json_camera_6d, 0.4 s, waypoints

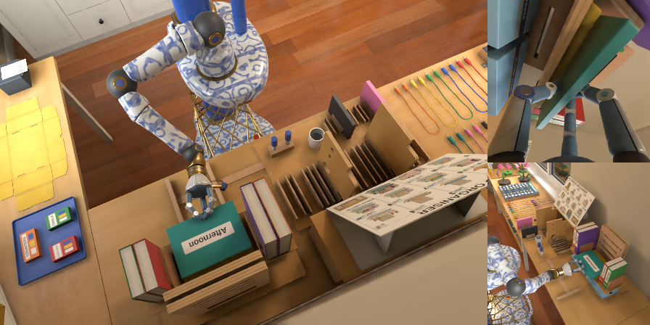R -123 172 1021, 22 81 -54, -12 -53 -84, 8, tips 0 -19 146, 5 7 141, -6 7 141. Base. Camera 1129, -9 -42 -90
{"arm": {"position": [-0.123, 0.172, 1.021], "rotation": [0.969, -0.246, 0.016, -0.119, -0.526, -0.842], "gripper": 0.008, "thumb": [0.000, -0.019, 0.146], "index": [0.005, 0.007, 0.141], "middle": [-0.006, 0.007, 0.141]}, "base": [0.000, 0.000, 0.000]}

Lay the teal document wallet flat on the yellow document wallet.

{"arm": {"position": [-0.122, 0.174, 1.023], "rotation": [0.969, -0.245, 0.017, -0.119, -0.528, -0.841], "gripper": 0.000, "thumb": [0.000, 0.003, 0.134], "index": [-0.008, -0.005, 0.130], "middle": [0.009, -0.005, 0.130]}, "base": [0.000, 0.000, 0.000]}
